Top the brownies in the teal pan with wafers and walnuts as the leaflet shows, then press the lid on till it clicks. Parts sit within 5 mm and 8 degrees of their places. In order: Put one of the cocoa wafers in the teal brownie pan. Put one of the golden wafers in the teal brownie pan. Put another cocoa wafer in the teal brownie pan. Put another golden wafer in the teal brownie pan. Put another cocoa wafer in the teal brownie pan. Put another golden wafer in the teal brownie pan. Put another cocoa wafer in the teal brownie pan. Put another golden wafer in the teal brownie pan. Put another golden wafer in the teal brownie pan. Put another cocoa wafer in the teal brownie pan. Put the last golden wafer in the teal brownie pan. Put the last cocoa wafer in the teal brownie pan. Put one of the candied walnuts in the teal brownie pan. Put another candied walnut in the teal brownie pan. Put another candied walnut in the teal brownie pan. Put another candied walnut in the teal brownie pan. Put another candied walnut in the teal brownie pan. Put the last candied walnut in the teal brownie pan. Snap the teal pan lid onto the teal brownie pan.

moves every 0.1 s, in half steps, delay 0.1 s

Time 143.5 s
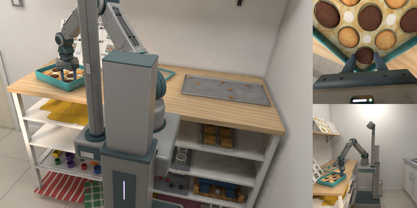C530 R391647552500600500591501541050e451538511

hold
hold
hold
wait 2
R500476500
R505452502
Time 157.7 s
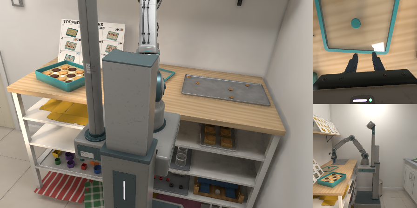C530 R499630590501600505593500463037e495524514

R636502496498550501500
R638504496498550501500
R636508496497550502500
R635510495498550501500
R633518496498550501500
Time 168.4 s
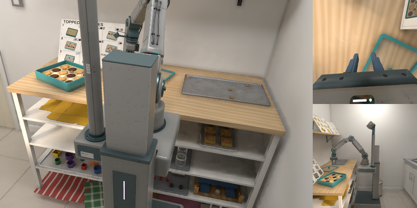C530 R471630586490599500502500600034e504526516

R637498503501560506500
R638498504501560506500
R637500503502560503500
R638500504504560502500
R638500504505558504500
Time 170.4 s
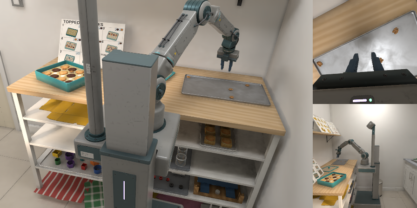C530 R617630589518595525580500440034e548548519

R628536499504554495500
R615548499504550495500
R586558497504540495500
R557562500502528496500
R530554499501514497500
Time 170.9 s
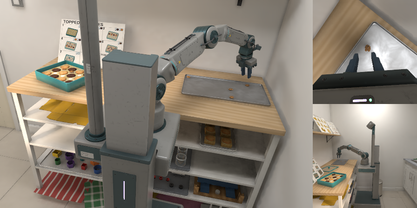C530 R645641589530594517548500412034e561576524

R512544500
R503524501
hold
hold
hold
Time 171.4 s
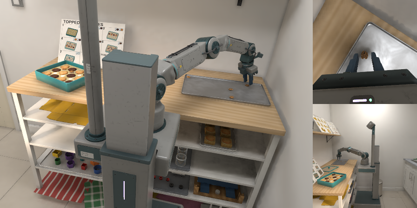C530 R648649589532594516545500411034e562581524

R502502503500496500500
R504506507500494500500
R503516505
R501520502500498500500
R500518500
R502512499
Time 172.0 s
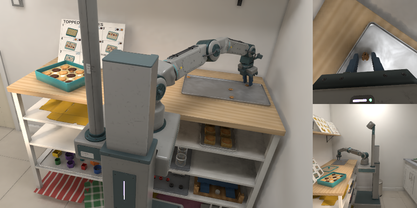C530 R649651590531594516547500412034e564585524

hold
R500500500
R500500500502500499484
R500500500
hold
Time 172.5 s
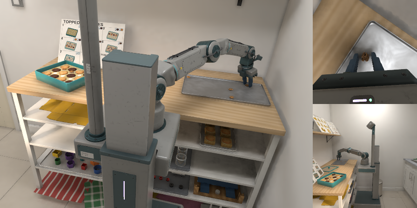C530 R649653590531593517547500412021e564585524

hold
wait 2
R497478499
R495454498
R477426499
R451418498498504501500
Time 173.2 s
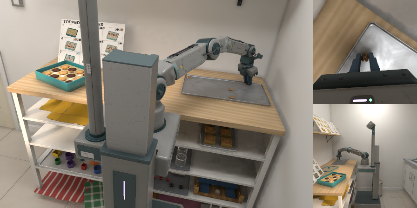C530 R648647589532593517547500412021e562578524

R415422500498506501500
R390438496498508501500
R373456494500508500500e389384508
R367468493500510500500
R363480493498510501500
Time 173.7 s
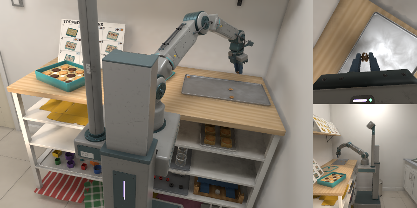C530 R623632588532593516543501409021e538548526

R363488493498510501500
R364494492498510501500
R363498493498510501500
R363500493498510501500
R364500495498510501500
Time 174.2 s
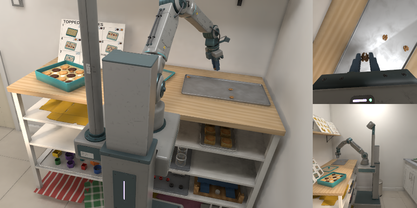C530 R588629586533593513534501406021e512534523

R364498495498510501500
R364498495500510500500
R363500493500510500500
R363500493500510500500
R364498495498510501500
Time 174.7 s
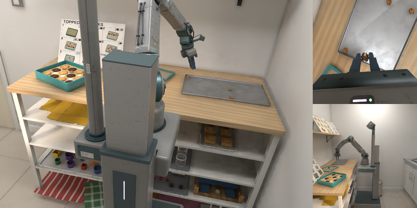C530 R553629584534594510526501403021e489528518

R364498495498510501500
R363500493498510501500
R363500493500510500500
R363500493500510500500
R363500493500510500500
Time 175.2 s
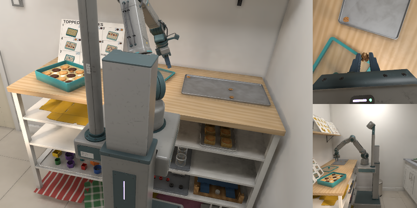C530 R522629583534594507518500402021e473527512

R364500495500510500500
R364500495500510500500
R364500495498510501500
R363500493498510501500
R363502493500510500500
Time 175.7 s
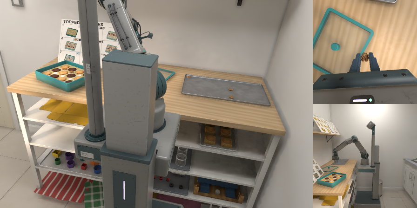C530 R487629581535593503509500400021e456530505

R363502493501510502500
R363502493501508502500
R364500492498508501500
R364500492500510500500
R363502493501510502500
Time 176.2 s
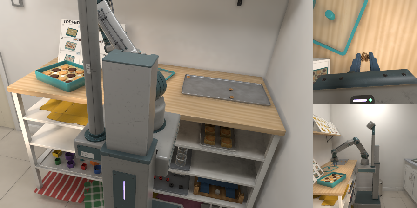C530 R449629579535594499500499400021e440539501

R363502493501510502500
R364504492498510501500
R372508492498510501500
R381514494500508500500
R399520495501506502500
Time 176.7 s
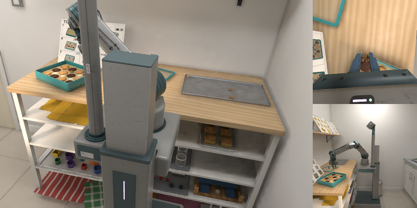C530 R415630577535593496491499400021e429554503

R419526495501504502500
R448530497
R474528499
R491518500
R498508501
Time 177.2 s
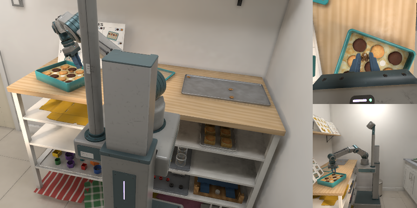C530 R400635576535594496488500401021e425563506

hold
hold
R500516500
R497532499500502500500
R497542499
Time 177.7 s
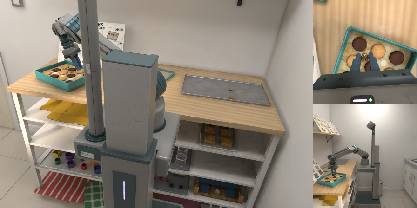C530 R399640576535594496488500401021e424566507

R498534501
R500524500
R500514500
hold
R502502499500500500515
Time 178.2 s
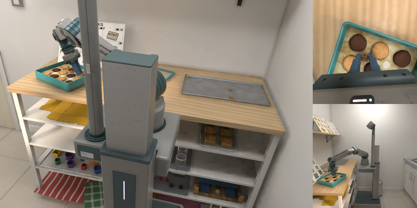C530 R399645576535594496488500401021e424568508

R502500499500500500505
hold
hold
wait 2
R497476502
R497454502
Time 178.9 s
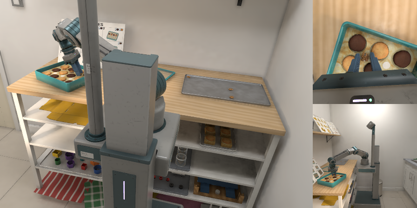C530 R399645576535594496488500401026e424568507

R522436502e509464488
R557436500
R598448498
R625464498499500503507
R639480497
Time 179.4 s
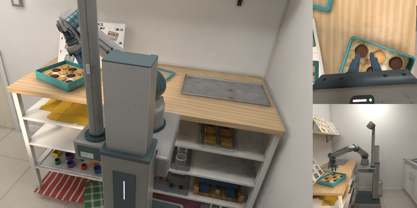C530 R408632576534594496488500401026e427557504

R640488496499498503500
R638494496502498503500
R639496497502498503500
R639498497500498504500
R639498497500498504500
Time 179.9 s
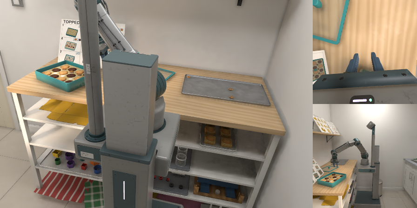C530 R444630576531595497489500401033e440538500

R639498497501500506500e555462508
R640498496500500504500
R639500497500498504500
R639500497500498504500
R639498497501498506500
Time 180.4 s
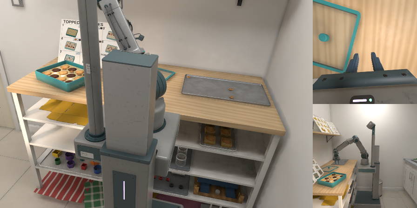C530 R479630575526596497490500400033e455529502

R639498497500498504500
R638500495500498504500
R639500495500500504500
R639500495499500507500
R639500497
